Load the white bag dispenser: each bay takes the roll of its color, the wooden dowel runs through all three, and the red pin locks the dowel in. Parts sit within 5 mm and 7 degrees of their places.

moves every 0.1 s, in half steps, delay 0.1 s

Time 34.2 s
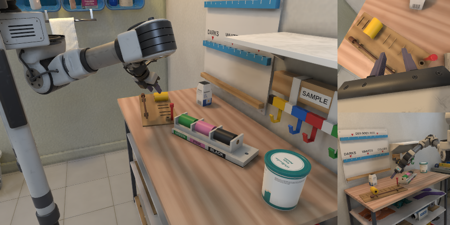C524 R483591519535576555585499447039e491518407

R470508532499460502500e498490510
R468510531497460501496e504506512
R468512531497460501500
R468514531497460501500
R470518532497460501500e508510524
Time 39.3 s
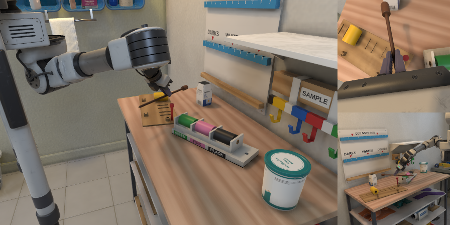C524 R500591504542578545573500431008e487521393

R551498442500540500500
R551498440500540500500
R550500439498540499500e490494486
R550500439498542499500e492490487
R550500439500542500500e493494491
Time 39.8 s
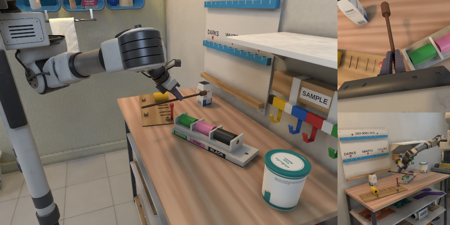C524 R512590489555579528544501410008e484520387

R550500439500540500500
R548500438500540500500
R548500438500540500500
R548502438500540500500
R550502437498540499500
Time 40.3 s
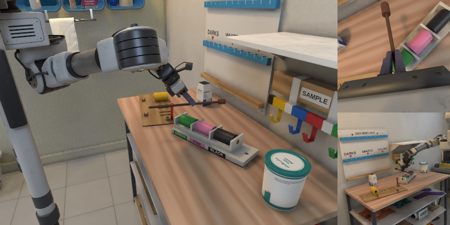C524 R525591473561579507510501400008e482520384

R548502437498540499500
R548502437500540500500e498498499
R546502436500540500500
R548502437500540500500
R548504437500540500500
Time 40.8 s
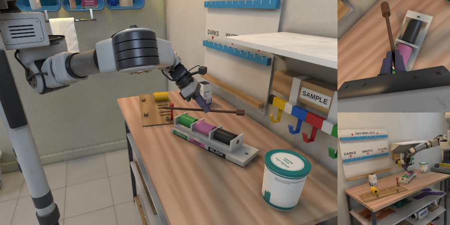C524 R537591457559579485474501403008e482520383

R549506435498542499500
R548508432498542499500
R550508433499540497500
R552512434501538498500
R549514435500534500500
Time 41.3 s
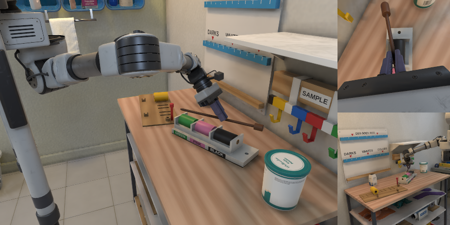C524 R549593440550579465442500419008e483523383

R540518448500524500500
R530516464500514500500
R515510482
hold
hold
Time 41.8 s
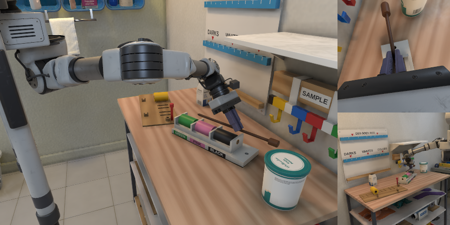C524 R558597429542580456427500431008e484527384

hold
R513500488498500499500
R527500472
R547500453498500499500
R558500438498500499500
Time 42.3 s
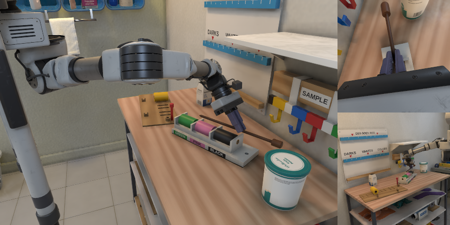C524 R561597426542579455427500431008e484528383

R567502431
R571502428496500499500
R571500428
R571500428496500499500
R571500426496500499500
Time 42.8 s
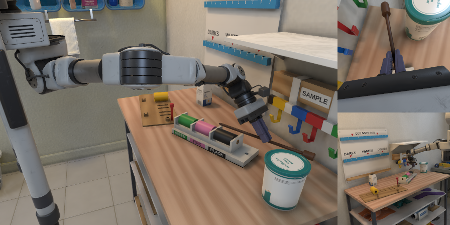C524 R577597409542578454427499432008e484530382

R568504429494498498500
R553518447490498498500
R535532468488500498500
R515536488491500497500
R503530499494500498500
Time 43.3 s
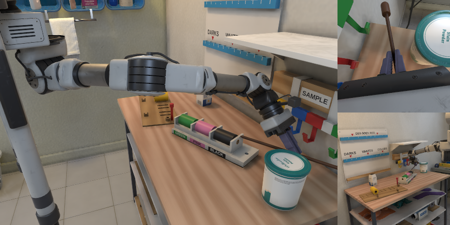C524 R592601393542575449427495432008e487536387

R497516501
hold
hold
R492502510
R485504518
